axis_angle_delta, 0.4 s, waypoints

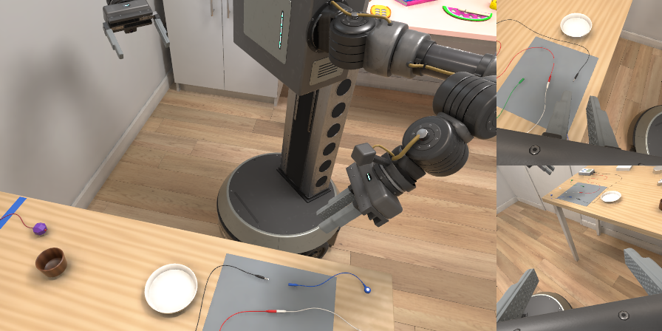R 455 -61 231, 0 87 -49, 100 1 1, 110. L 366 551 163, 62 -27 -73, -53 -83 -15, 21. Camera 690 799 682, -38 -59 -71, -85 53 2

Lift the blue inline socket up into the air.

right position: 0.0 0.0 0.0
left position: 2.9 3.3 -6.9; rotation: -0.11 0.99 -0.07 13.3; gripper: 2.0
